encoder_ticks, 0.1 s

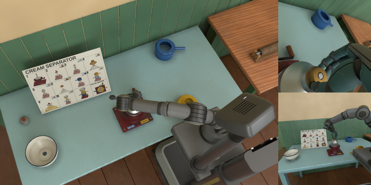R joints -81 38 -31 77 -14 85 119, 358 328 924, 0 1 -100, 46 -89 -1, 22, tips 12 20 104, 19 55 106, 3 54 105. Torso joints 482. Base. Camera -139 610 2266, 36 -22 -91, -42 -90 5
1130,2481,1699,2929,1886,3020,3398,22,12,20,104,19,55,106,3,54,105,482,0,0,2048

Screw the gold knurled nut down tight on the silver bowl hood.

1207,2599,1686,2739,2026,3217,3583,9,12,22,104,19,53,106,3,53,105,482,0,0,2048
